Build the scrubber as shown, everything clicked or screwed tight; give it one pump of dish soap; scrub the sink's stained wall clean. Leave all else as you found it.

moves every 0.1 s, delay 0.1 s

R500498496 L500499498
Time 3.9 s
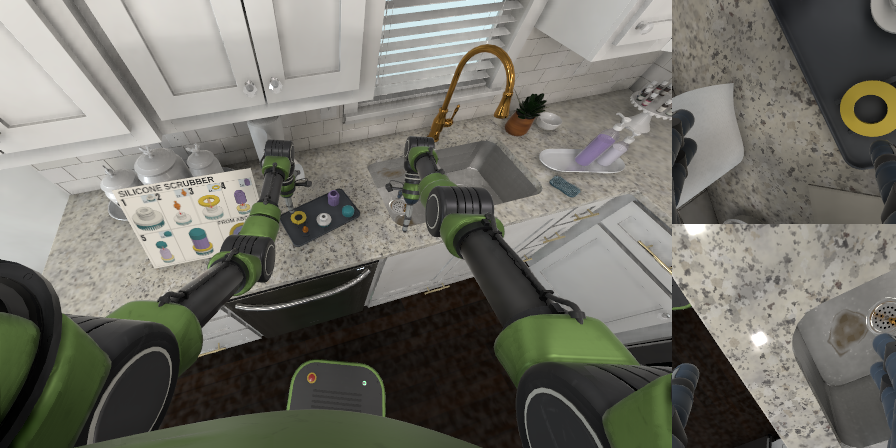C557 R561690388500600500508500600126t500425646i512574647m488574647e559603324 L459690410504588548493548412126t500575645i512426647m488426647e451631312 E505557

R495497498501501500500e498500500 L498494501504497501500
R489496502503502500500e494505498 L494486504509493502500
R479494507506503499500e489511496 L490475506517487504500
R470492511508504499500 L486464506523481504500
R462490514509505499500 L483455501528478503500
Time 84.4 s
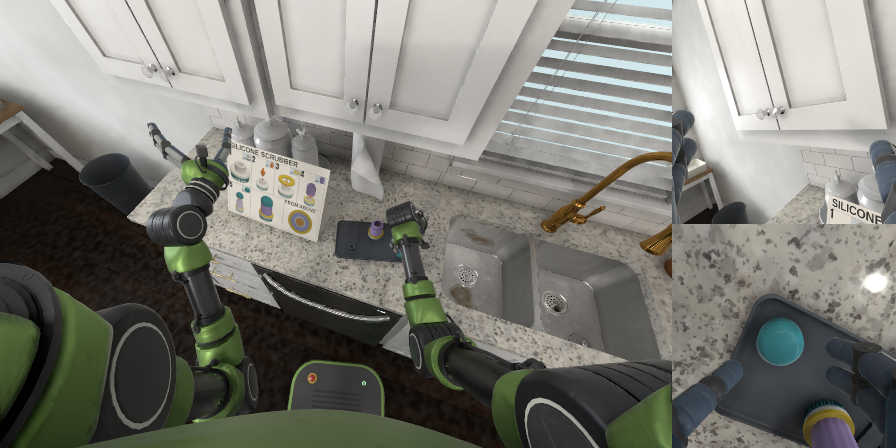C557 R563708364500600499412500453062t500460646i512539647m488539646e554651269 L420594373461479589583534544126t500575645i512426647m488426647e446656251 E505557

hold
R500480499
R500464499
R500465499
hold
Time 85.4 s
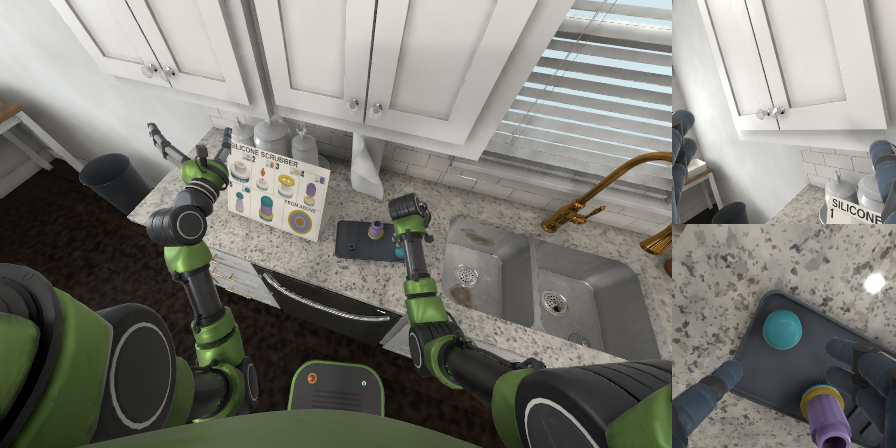C557 R563698364500600500412500453062t500460646i512539647m488539646e554651270 L420594373461479589583534544126t500575645i512426647m488426647e446656251 E505557

R500499499 B503518484
B506531473
B508542464
B510550458
B511554454
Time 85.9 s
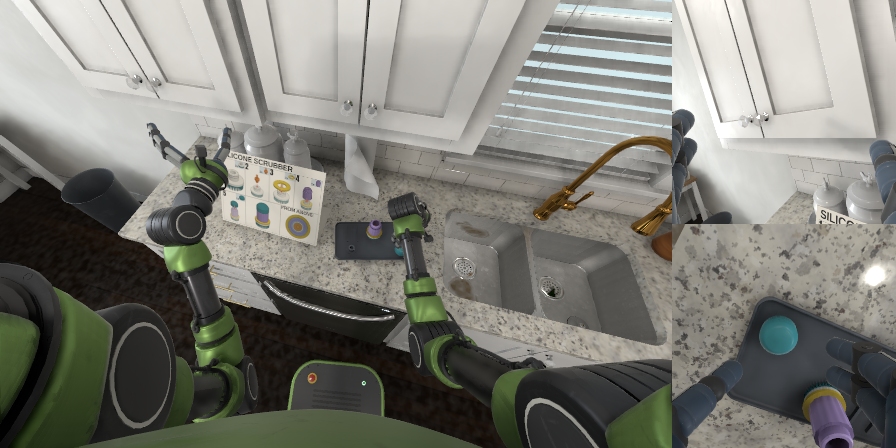C557 R562698365500600500412500453062t500460646i512539647m488539646e554651271 L419594373461479589583534545126t500575645i512426647m488426647e446656251 E505557

B512555452
B512553453
B510548458
B508539466
B505528475
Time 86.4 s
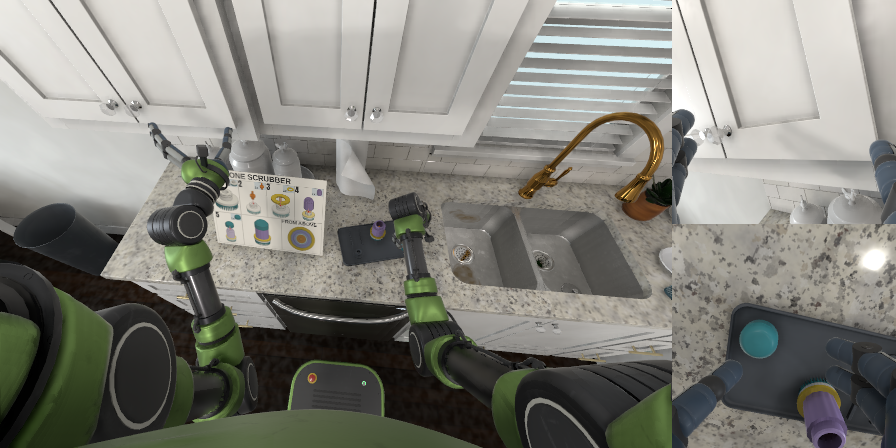C557 R564698364501600500412500453062t500460646i512539647m488539646e557651270 L421594373461479589583534544126t500575645i512426647m488426647e449656250 E505557

B503516486
hold
hold
hold
hold
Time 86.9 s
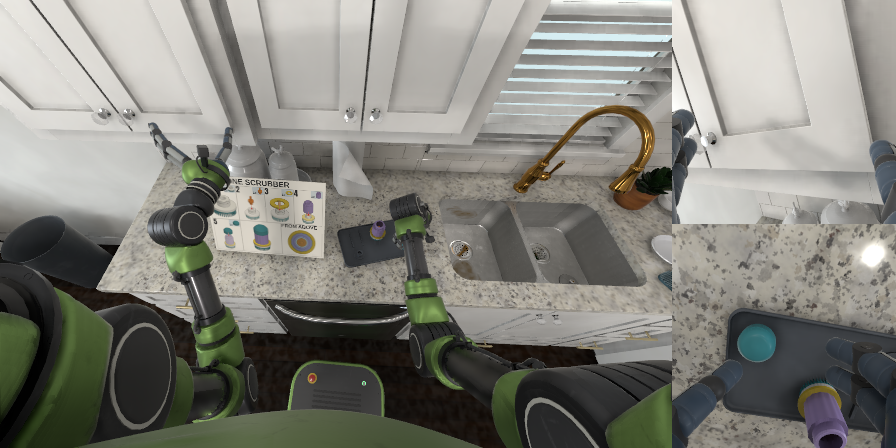C557 R563698364500600500412500453062t500460646i512539647m488539646e554651270 L421594372461479589583534544126t500575645i512426647m488426647e446656251 E505557

hold
hold
hold
hold
hold
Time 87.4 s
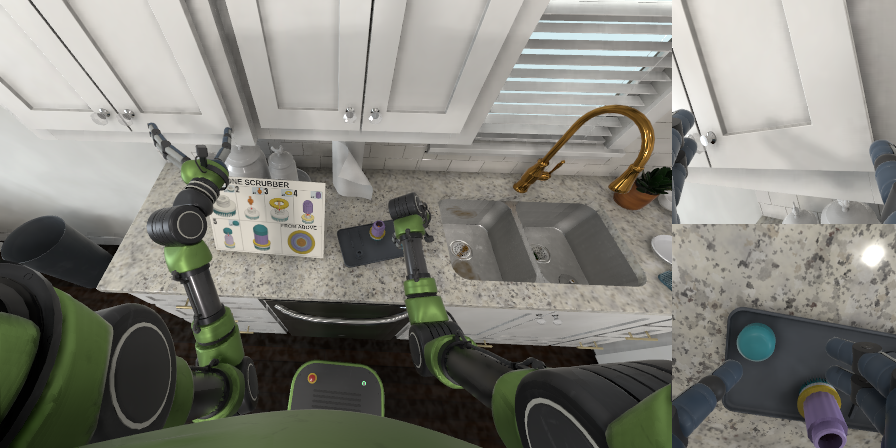C557 R563698364500600500412500453062t500460646i512539647m488539646e554651270 L420594373461479589583534544126t500575645i512426647m488426647e446656251 E505557

hold
hold
hold
hold
R499503502500507502500
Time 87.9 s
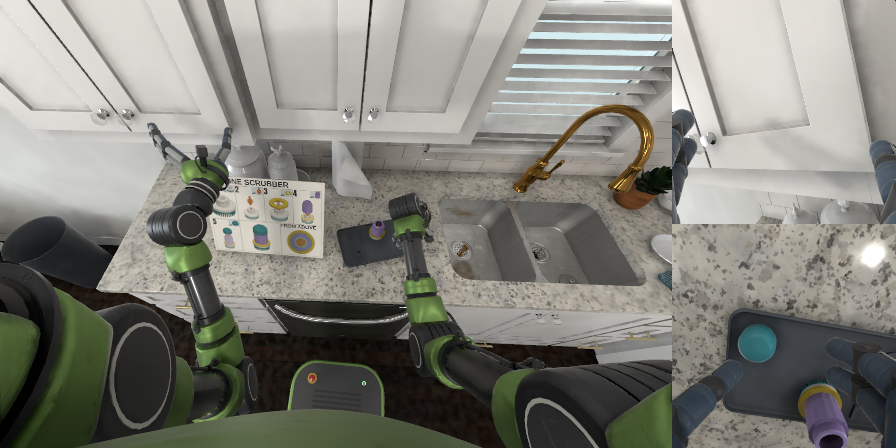C557 R563698364500600500412500453062t500460646i512539647m488539646e554651270 L420594373461479589583534544126t500575645i512426647m488426647e445656251 E505557

R499507505499515504500
R499511508499525506500
R500511511499532506500
R502511511499536505500
R505508511499538503500
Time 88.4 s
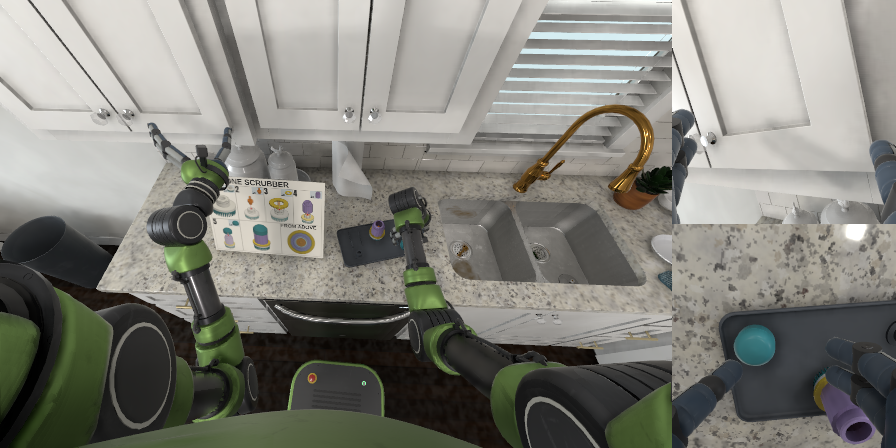C557 R562702367494600500402494481062t500460646i512539647m488539646e554648276 L420594373461479589583534544126t500575645i512426647m488426647e446656251 E505557

R508506509498538501500
R510505508498538499500
R513504507498537496500
R514505505498536494500
R513507502498529494500
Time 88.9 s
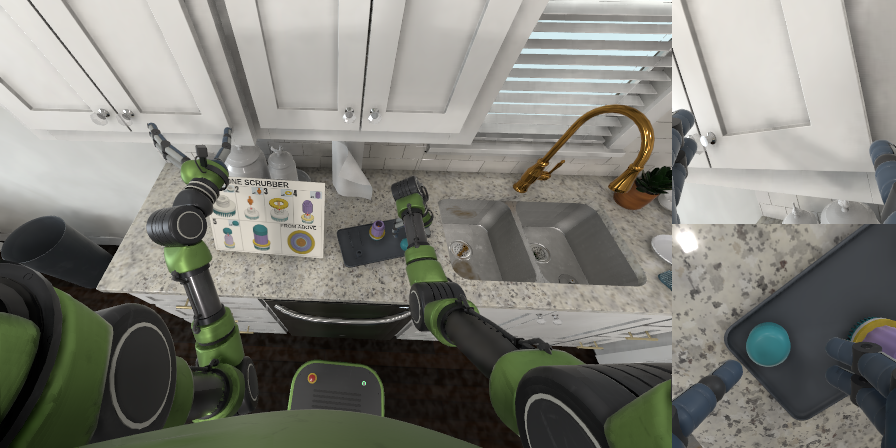C557 R566705372494600501407494536062t500460646i512539647m488539646e555642289 L420594372461479589583534544126t500575645i512426647m488426647e446656251 E505557

R510510500498521495500
R506508499499512497500
hold
hold
hold
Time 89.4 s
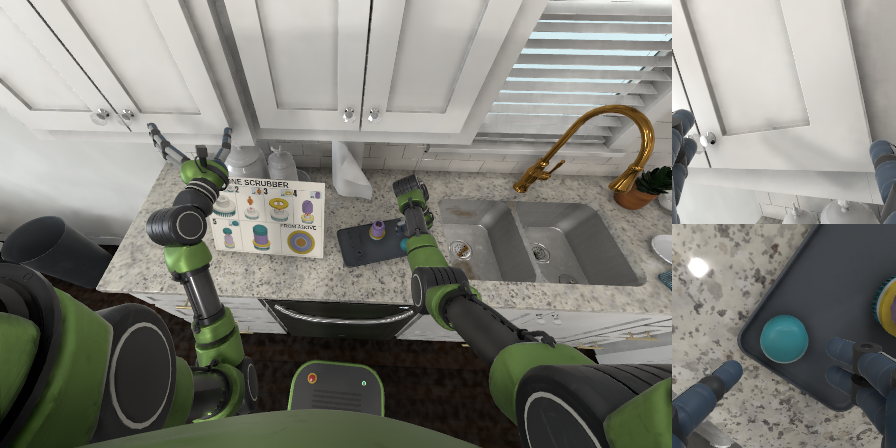C557 R569708372500600500418500558062t500460646i512539647m488539646e556637297 L420594372461479589583534544126t500575645i512426647m488426647e446656251 E505557

hold
hold
R500510498
R500521498500499501500
R500528498
R501528499
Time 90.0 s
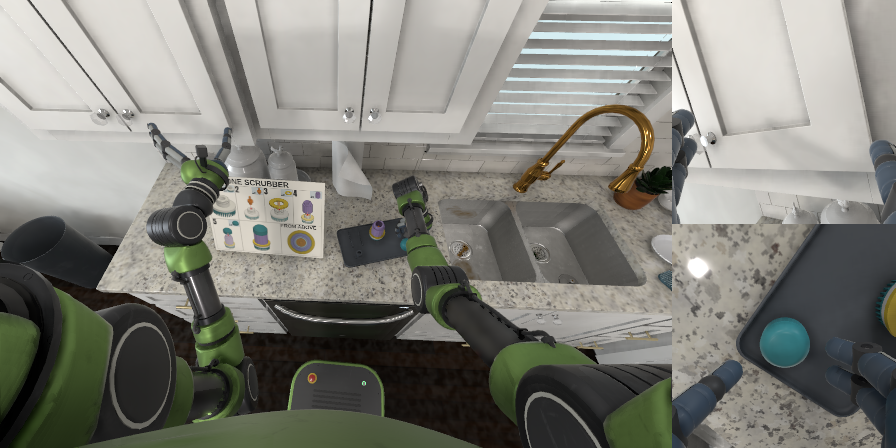C557 R569711372500600500418500557062t500460646i512539647m488539646e556636297 L420594372461479589583534544126t500575645i512426647m488426647e446656251 E505557

R500522499500500500500
R500516498
hold
R500503498
hold
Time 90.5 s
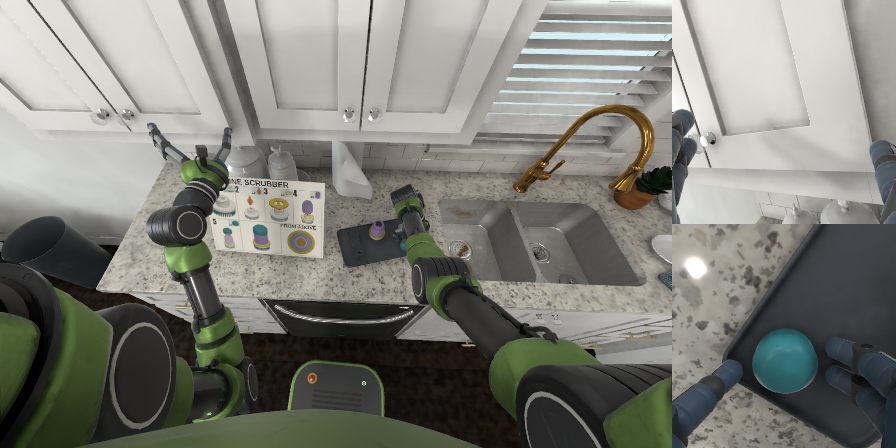C557 R569720372500600500418500557062t500460646i512539647m488539646e556633301 L420594372461479589583534544126t500575645i512426647m488426647e446656251 E505557

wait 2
Rt500505500i500495500m500495500
hold
Rt500505500i500495500m500495500
Rt500505500i500495500m500495500
Rt500505500i500495500m500495500
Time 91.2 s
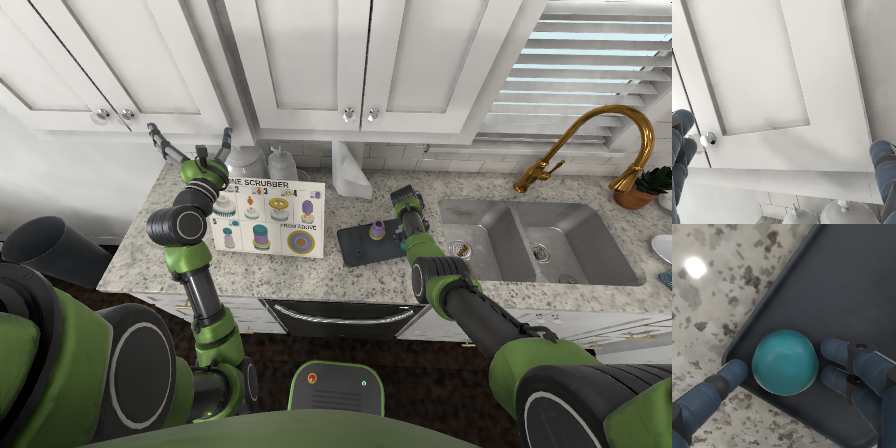C557 R569720372500600500418500557054t500464646i512535647m488535646e556633301 L420594372461479589583534544126t500575645i512426647m488426647e446656251 E505557

Rt500505500i500494500m500495500
Rt500505500i500494500m500495500
Rt500501500i500494500m500501500
Rt500507498i500494498m500495499
Rt500520493i500485495m500485496
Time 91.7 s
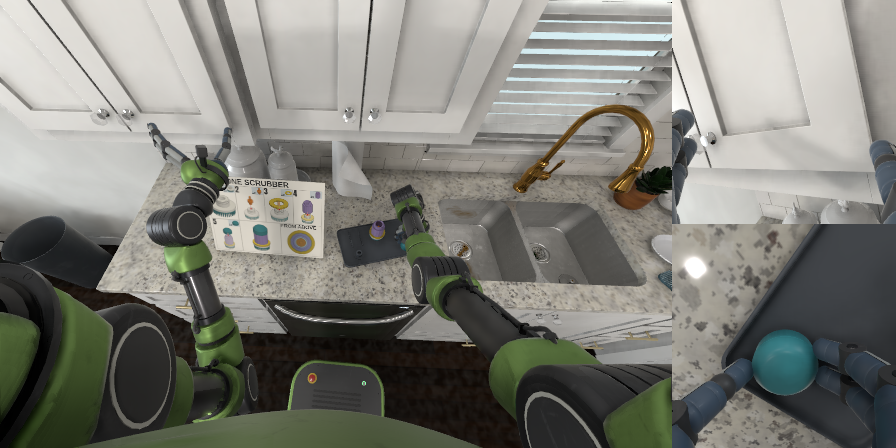C557 R569720372500600500418500557045t500468646i512529647m488531647e556633301 L420594372461479589583534544126t500575645i512426647m488426647e446656251 E505557

Rt500532487i500476492m500475493
Rt500533486i500473491m500473492
R500498498i500472491m500472491
R500496499
R500494499
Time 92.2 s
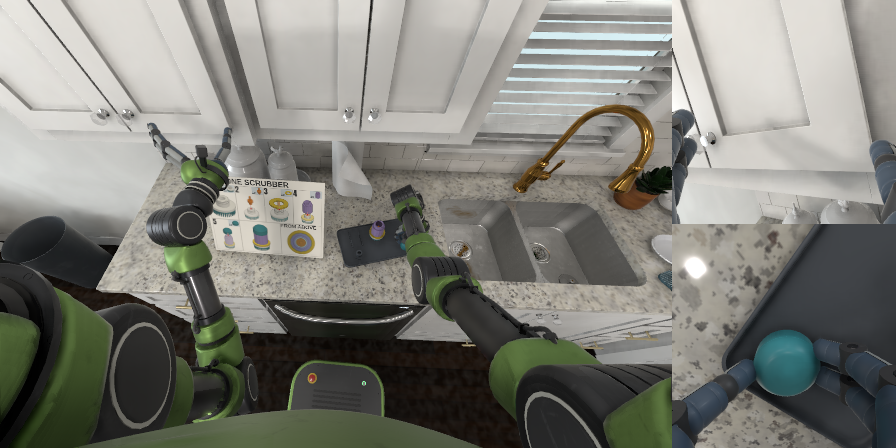C557 R569720372500600500418500557040t500472644i512529647m488530646e556633301 L420594372461479589583534544126t500575645i512426647m488426647e446656251 E505557

R500492499
R494488493498494500500
R481482484493483499500
R471473478490475498500
R468465478489471497500
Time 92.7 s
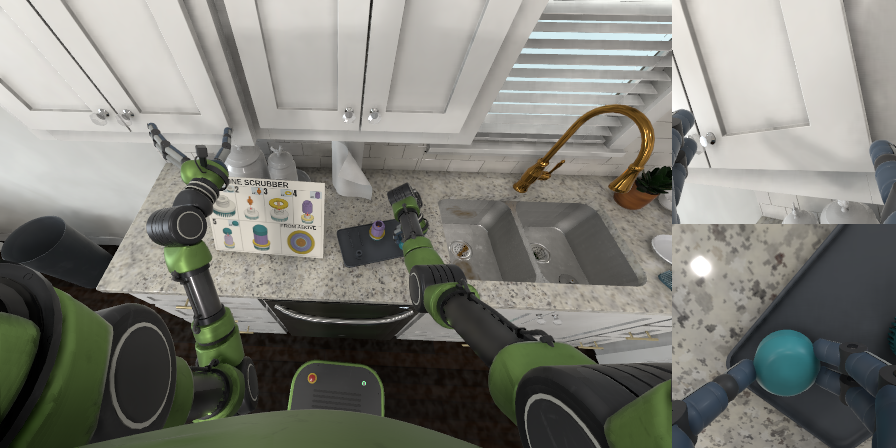C557 R566716369500600495412503548040t500472644i512529647m488530646e554636297 L420594372461479589583534544126t500575645i512426647m488426647e445656251 E505557

R469459486491473497500
R472456498495476497500
R474458513499479499500
R476464526503483500500
R474474535506485503500
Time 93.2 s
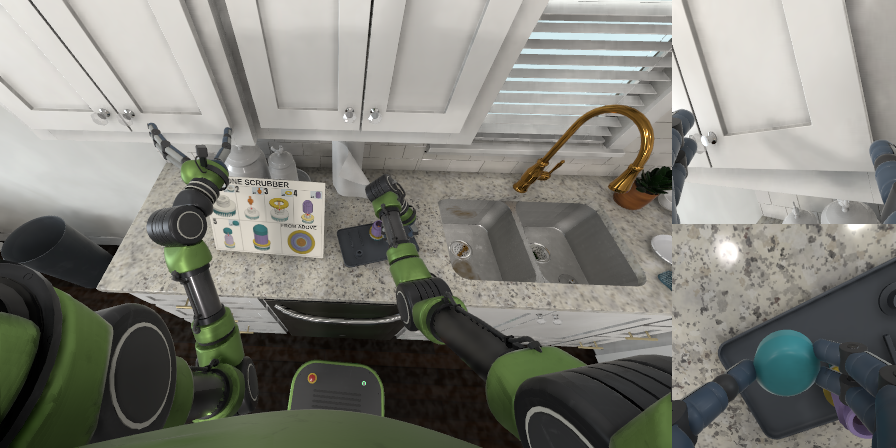C557 R554699368507599489401509512040t500472644i512529647m488530646e548641291 L420594373461479589583534545126t500575645i512426647m488426647e446656251 E505557

R471486539508486505500
R470496535507487506500
R473502527506488507500
R481504517504492505500
R489503508
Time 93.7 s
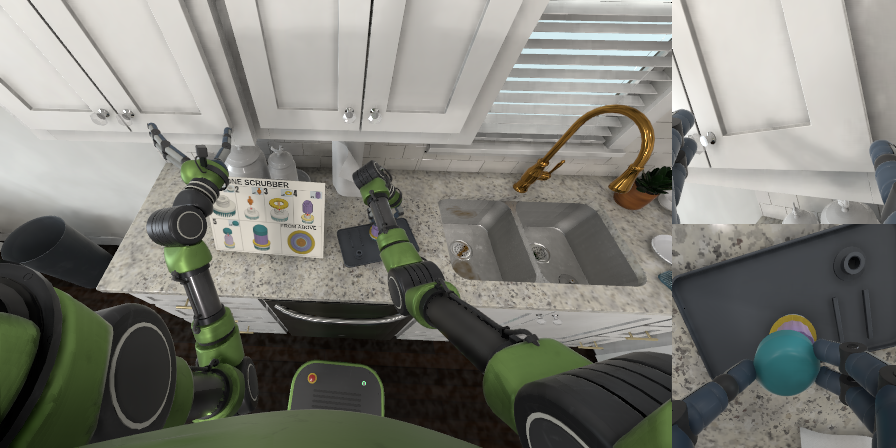C557 R542695382502600498400501493040t500472644i512529647m488530646e543635297 L420594372461479589583534544126t500575645i512426647m488426647e446656251 E505557

hold
R499499500501499501500
hold
hold
R504504498501500500500
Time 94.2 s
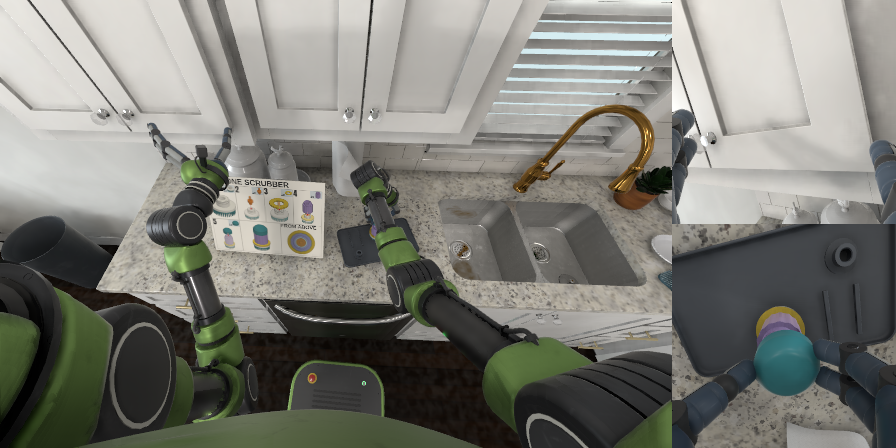C557 R540695384500600500400500491040t500472644i512529647m488530646e542634298 L420594372461479589583534544126t500575645i512426647m488426647e446656251 E505557

R506508497502500499500
R505510497
R503509498
R502508499
R501508499
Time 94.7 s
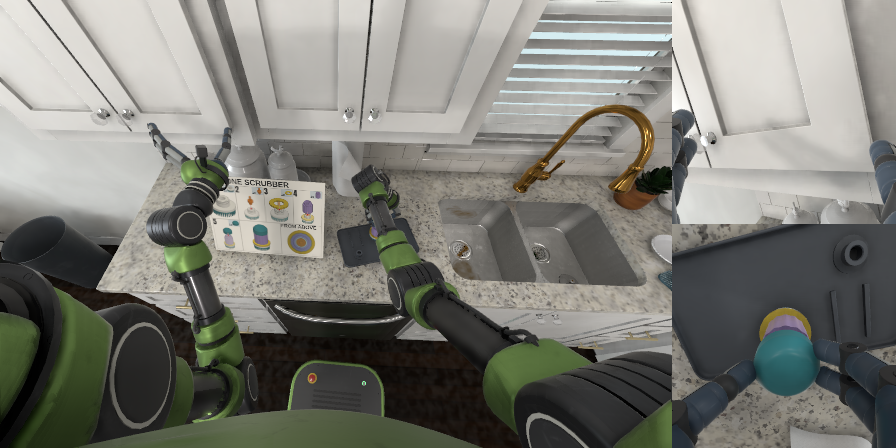C557 R541699384501600501400501491040t500472644i512529647m488530646e543635297 L420594372461479589583534544126t500575645i512426647m488426647e446656251 E505557

R501508499t500531488i500472490
R500507498
R500507498
R500507498
R501507499
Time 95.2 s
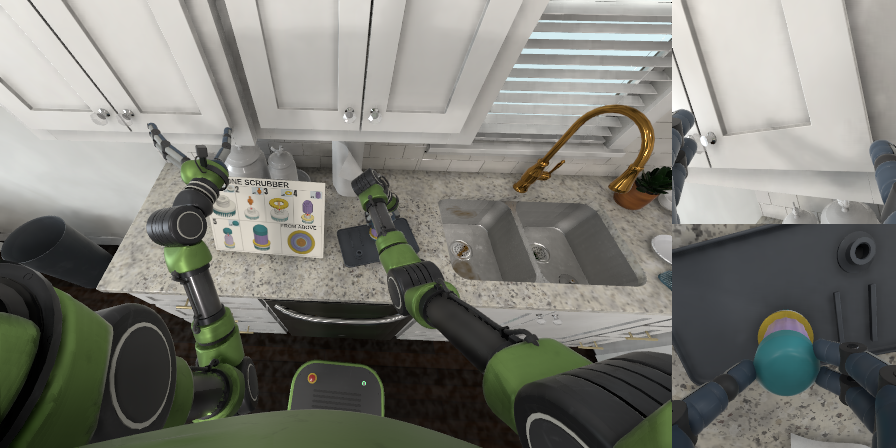C557 R541702384501600501400501491040t500472644i512529647m488530646e543635297 L420594372461479589583534544126t500575645i512426647m488426647e446656251 E505557

R501507499
R501509498
R501511498
hold
Rt500532487i500473492m500474492
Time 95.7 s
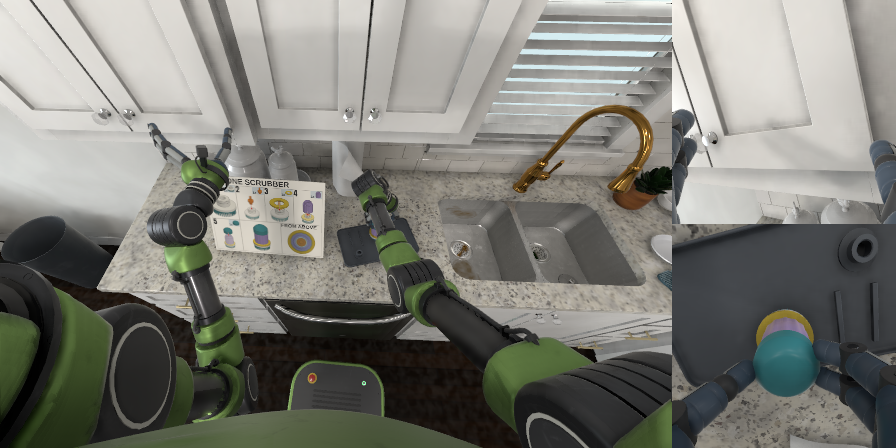C557 R541704385500600502400500491040t500471644i512529646m488529646e543634299 L420594373461479589583534545126t500575645i512426647m488426647e446656252 E505557

hold
hold
R501507497
R501503497
R501500497
R501497497
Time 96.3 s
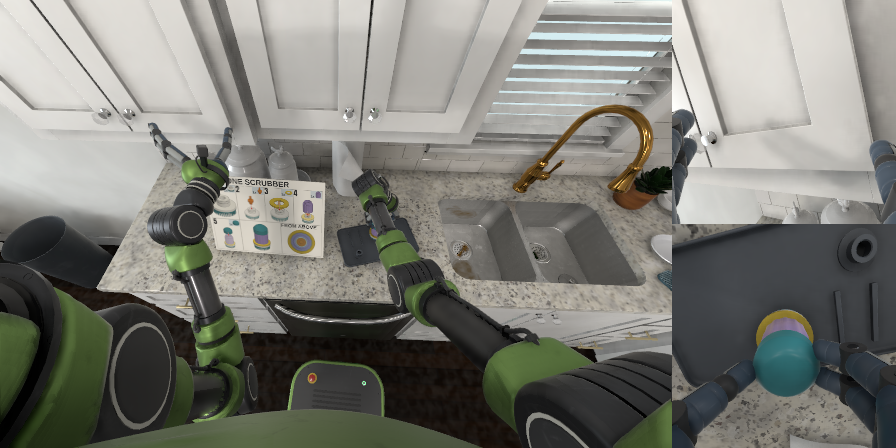C557 R541703385500600502400500491040t500472644i512529646m488529646e543634299 L420594373461479589583534544126t500575645i512426647m488426647e446656252 E505557

R501494497
R501491498
R501491498
hold
R501498498500500499500
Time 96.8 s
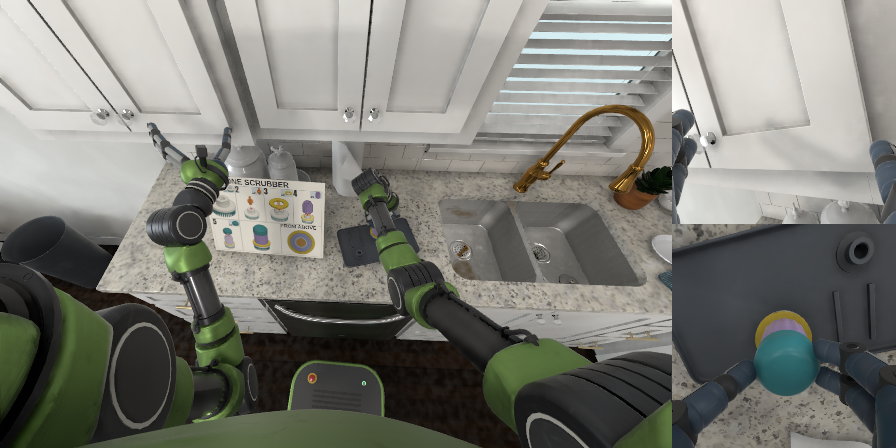C557 R541701384500600501400501491040t500472644i512529646m488530646e543635297 L420594372461479589583534544126t500575645i512426647m488426647e446656251 E505557

hold
hold
hold
hold
R500500499
R500502499
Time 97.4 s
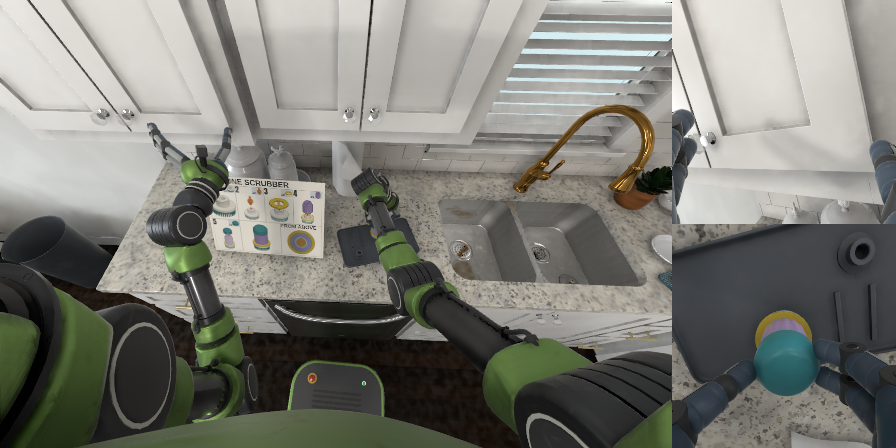C557 R541701383501600501400501491040t500472644i512529646m488530646e543635297 L420594372461479589583534544126t500575645i512426647m488426647e446656251 E505557

R500504499
R501504499
hold
hold
hold
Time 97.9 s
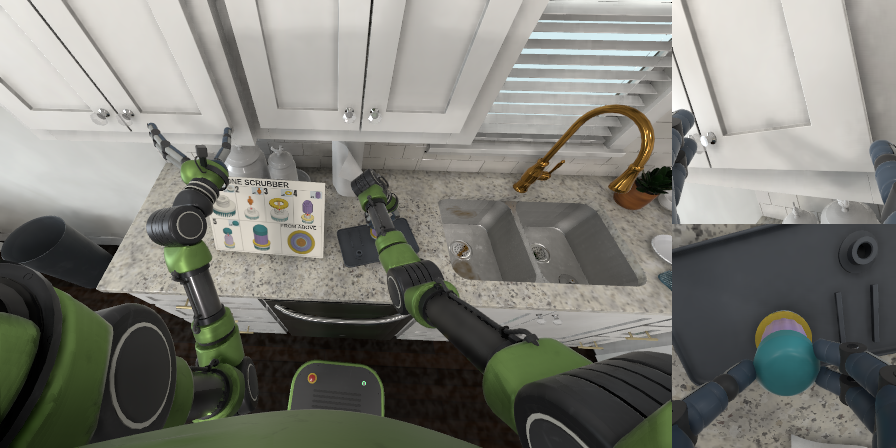C557 R541703384501600501400501491040t500472644i512529646m488530646e543635298 L420594372461479589583534544126t500575645i512426647m488426647e446656251 E505557

Rt500524491i500479493m500479494 Lt500496500i500504500m500504500
R500498498t500509498i500493499m500493499 Lt500488500i500512500m500512500
R500497498t500499500i500501500m500501500 Lt500488500i500512500m500512500
R500496499t500498500i500502500m500502500 Lt500489500i500511500m500511500
R501494499t500497500i500503500m500503500 Lt500489500i500511500m500511500
R501490499t500497500i500504500m500503500 Lt500489500i500511500m500511500
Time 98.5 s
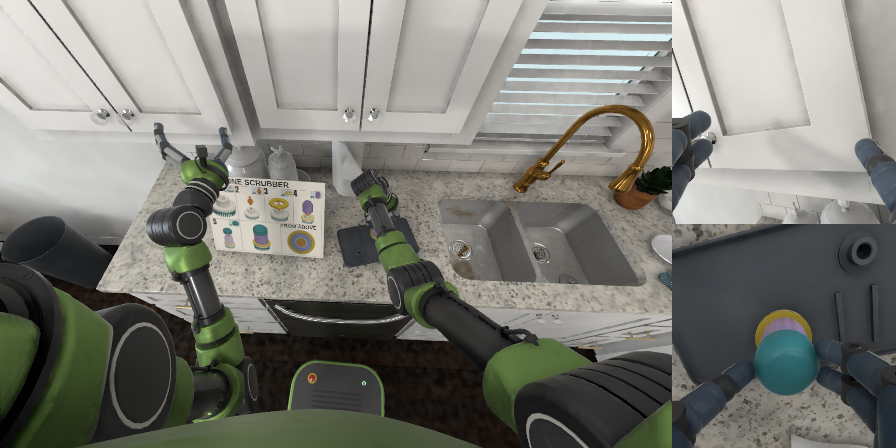C557 R541702384501600501400501491045t500469644i512531647m488532647e543635297 L420594372461479589583534544106t500562646i512439647m488439647e446656251 E505557

R501482498t500491501i500508500m500508500 Lt500489500i500511500m500511500
R501477497501502501500m500507500 L504502497499501500500t500489500i500511500m500511500
R503479493503508504500m500505500 L519518493495504497500t500498500i500502500m500502500
R505486487505515508500t500497500 L537536488490508494500t500486499i500511500m500511500
R506493484507521512500 L552548483487511493500t500496500i500504500m500504500
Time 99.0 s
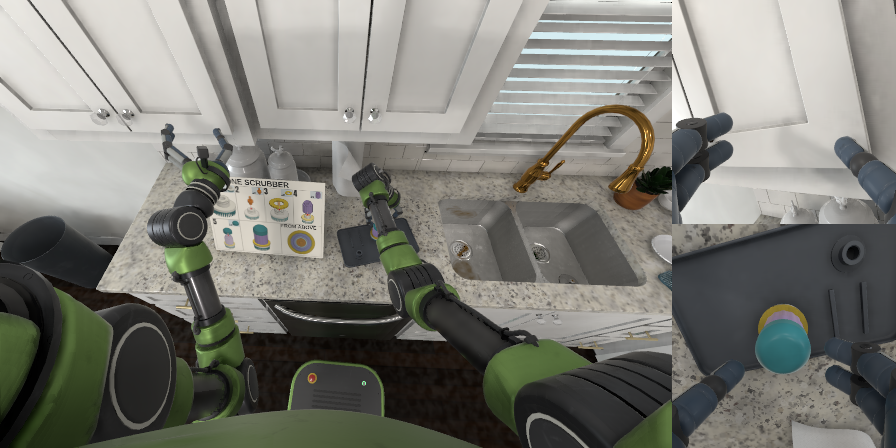C557 R541695383500600503400500493061t500460645i512539647m488539647e543636296 L422596372462481590584534543076t500547646i512454647m488454647e446656249 E505557

R505497482509525514500 L559551479486513493500t500487498i500510499m500510499
R502499484511527516500 L561551477485514492500t500502500i500499500m500499500
R499500486512528518500 L560551477484514492500
R497499488513529521500 L559550476483515493500i500497500m500497500
R496497489514531522500 L559550476483515493500
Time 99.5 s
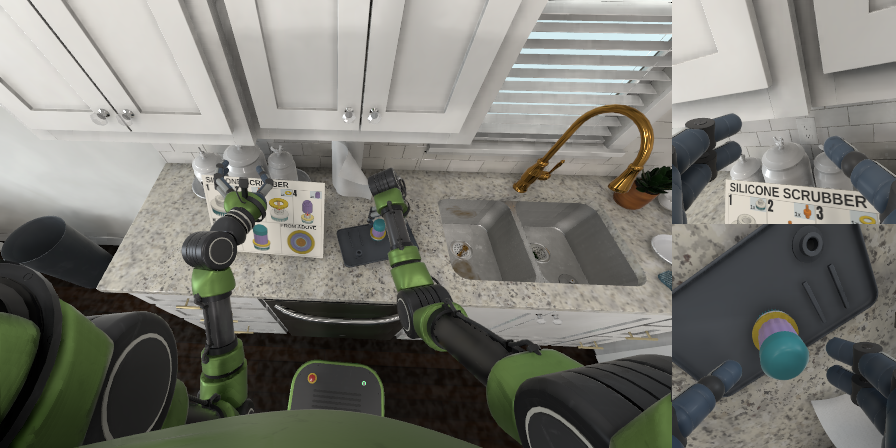C557 R542694378483597520406478527063t500459645i512540647m488540647e548643286 L445618365477503597593531520064t500541645i512459647m488459647e447654232 E505557

R496493490514533524500 L558548476484515494500
R497489491514534525500 L556546476484515494500
R498485491513534525500 L553544477485514495500
R499482492512534526500 L550543478486513495500
R501479492511534526500 L546541481486512496500
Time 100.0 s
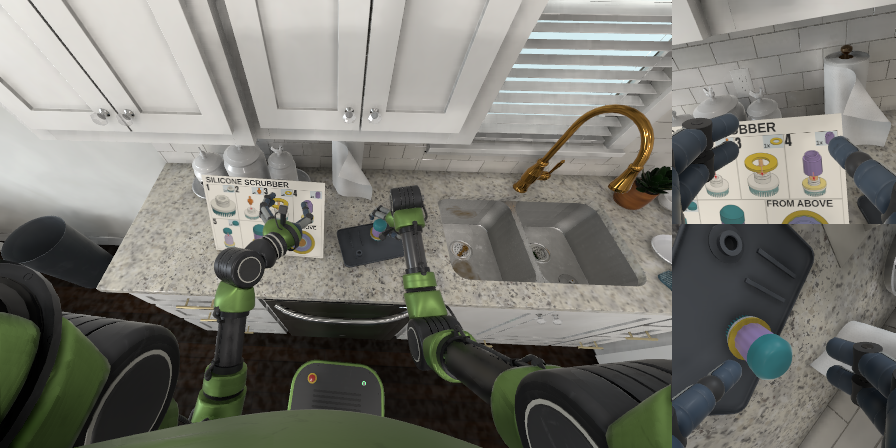C557 R540691375469581551441442557063t500459645i512540647m488540647e554650271 L470639355499528596597524494067t500543646i512458647m488458647e442652223 E505557

R502477492510534527500 L544540483487512496500
R504474492508534528500 L542539486487511497500
R505471491507534529500 L541539488488510497500
R507469490506534529500 L539538491489509498500
R508468489505533530500 L538537494489509498500
